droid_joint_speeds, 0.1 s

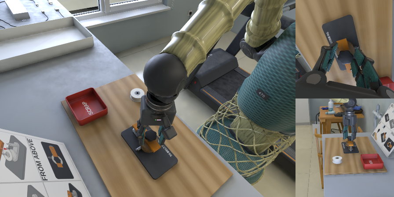R joints 144 -10 18 81 -3 -62 135, 809 36 940, 0 -1 -100, 92 -39 0, 47. Torso joints 425. Camera 980 260 1397, -36 -58 -73, -90 43 10

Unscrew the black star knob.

[0.01, -0.01, -0.01, 0.01, 0.00, 0.00, 0.01, 0.93, 0.000]
